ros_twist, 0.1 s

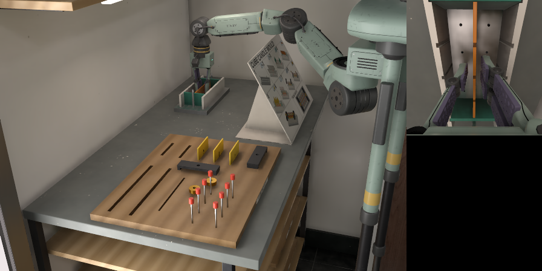R 855 -143 55, 1 0 -100, 98 20 1, 21. Base. Camera -126 1394 690, 49 -76 -42, -85 -53 -3

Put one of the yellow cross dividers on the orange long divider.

twist: {linear: {x: 0.001, y: 0.001, z: 0.125}, angular: {x: 0.00, y: 0.00, z: 0.00}}
gripper: {position: 0.021}
cmd_vel: {linear: {x: 0.000, y: 0.000}, angular: {z: 0.00}}
